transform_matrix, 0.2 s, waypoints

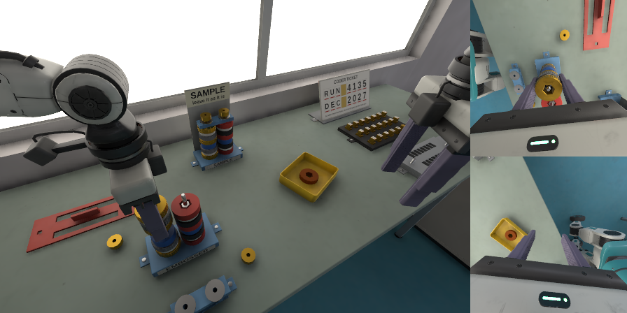R 377 -320 1052, 0 0 -100, -98 21 0, 69. L 381 128 976, 0 0 -100, 92 39 0, 56. Base. Head -4 41. Camera 154 -6 1328, 75 -6 -66, -8 -100 0
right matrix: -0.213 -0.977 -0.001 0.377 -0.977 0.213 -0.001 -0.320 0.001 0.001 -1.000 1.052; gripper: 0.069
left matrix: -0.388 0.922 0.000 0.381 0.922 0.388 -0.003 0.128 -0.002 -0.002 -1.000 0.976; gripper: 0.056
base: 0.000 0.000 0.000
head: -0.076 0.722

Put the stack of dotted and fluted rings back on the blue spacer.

right matrix: -0.212 -0.977 0.002 0.377 -0.977 0.212 0.006 -0.321 -0.007 -0.001 -1.000 1.051
left matrix: -0.390 0.921 0.001 0.380 0.921 0.390 0.002 0.128 0.002 0.002 -1.000 0.949; gripper: 0.046
head: -0.072 0.720
